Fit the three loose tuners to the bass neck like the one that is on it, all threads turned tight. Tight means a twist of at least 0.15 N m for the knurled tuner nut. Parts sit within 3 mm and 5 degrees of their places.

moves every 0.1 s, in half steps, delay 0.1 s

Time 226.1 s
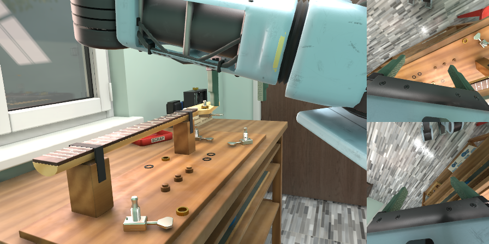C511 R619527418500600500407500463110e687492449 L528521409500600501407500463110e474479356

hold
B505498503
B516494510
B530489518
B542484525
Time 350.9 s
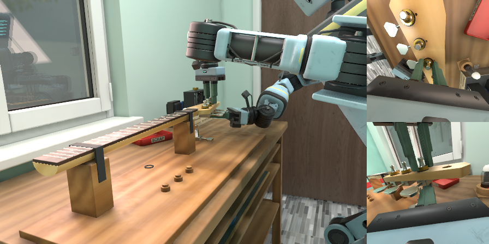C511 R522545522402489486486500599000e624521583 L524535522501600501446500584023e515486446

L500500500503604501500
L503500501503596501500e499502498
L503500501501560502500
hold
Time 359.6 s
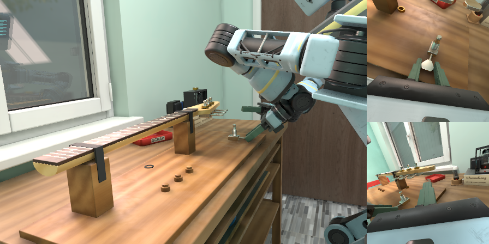C511 R557544539402488486486500599000e661516593 L552565499428565525533499594031e530487467

hold
L500500500500500500510
L500500500500500500508
hold
hold
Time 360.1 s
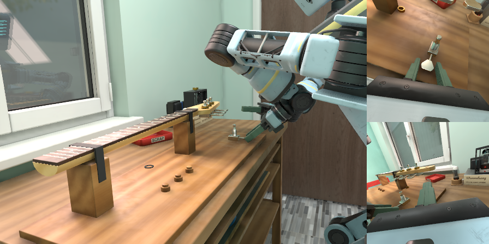C511 R557544539402487486486500599000e661516593 L552565500428565525533500594039e530487467

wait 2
L500500500495502487500
L502500499491506473500
L502500499484510459500
L504500498477512447500
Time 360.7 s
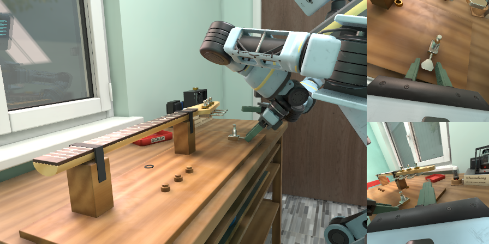C511 R557544539402487486486500599000e661516593 L553565499439575524536500593039e526486463

L504500498478514444500
L504504500478512448500
Re500500500 L504506500477512451500e470514446
L504506500477512455500
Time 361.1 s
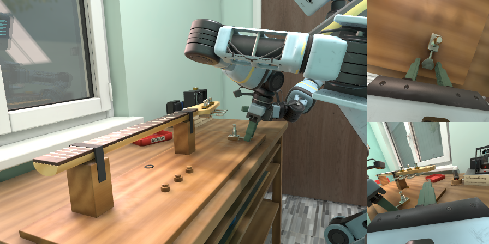C511 R557544538402488486486500599000e661516593 L554566499475596512544500590039e515486445

L502506499482510464500
L502504499486506473500
L500502500494502488500
L500500500498502496500
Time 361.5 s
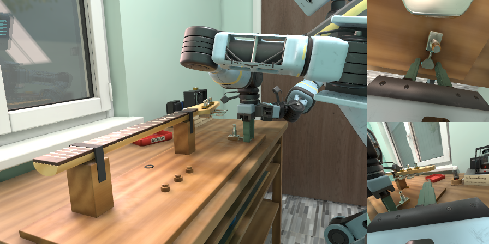C511 R557544539402488486486500599000e661516593 L554566499500600501550499587039e511491439

hold
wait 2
L500500500500500500461
hold
hold
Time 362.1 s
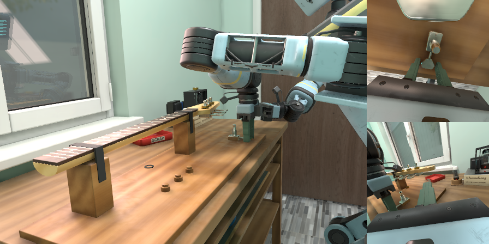C511 R557544539402488486486500599000e661516593 L554566499501600501550499586038e511491438

hold
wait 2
L500494504
L502484513500498500500
L509472540500492500500
